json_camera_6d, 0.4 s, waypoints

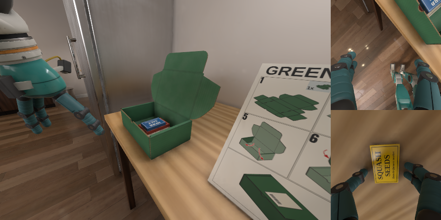R 792 292 -33, 3 92 39, -16 39 -91, 82, tips 0 -51 146, 12 49 147, -12 48 146. L -223 39 272, 3 80 59, 99 5 -12, 126, tips 0 75 145, 12 -74 146, -12 -74 146. Base. Head 8 23. Camera 272, 0 -92 -39
{"right": {"position": [0.792, 0.292, -0.033], "rotation": [0.987, 0.031, -0.156, -0.156, 0.388, -0.909], "gripper": 0.082, "thumb": [0.000, -0.051, 0.146], "index": [0.012, 0.049, 0.147], "middle": [-0.012, 0.048, 0.146]}, "left": {"position": [-0.223, 0.039, 0.272], "rotation": [0.127, -0.591, 0.796, 0.991, 0.050, -0.121], "gripper": 0.126, "thumb": [0.000, 0.075, 0.145], "index": [0.012, -0.074, 0.146], "middle": [-0.012, -0.074, 0.146]}, "base": [0.000, 0.000, 0.000], "head": [0.139, 0.401]}

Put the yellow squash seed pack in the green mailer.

{"right": {"position": [0.792, 0.292, -0.033], "rotation": [0.987, 0.031, -0.155, -0.155, 0.390, -0.908], "gripper": 0.078, "thumb": [0.000, -0.046, 0.146], "index": [0.012, 0.045, 0.147], "middle": [-0.012, 0.046, 0.147]}, "left": {"position": [-0.223, 0.040, 0.272], "rotation": [0.127, -0.591, 0.797, 0.991, 0.050, -0.120], "gripper": 0.126, "thumb": [0.000, 0.075, 0.145], "index": [0.012, -0.074, 0.146], "middle": [-0.012, -0.074, 0.146]}, "base": [0.000, 0.000, 0.000], "head": [0.137, 0.401]}
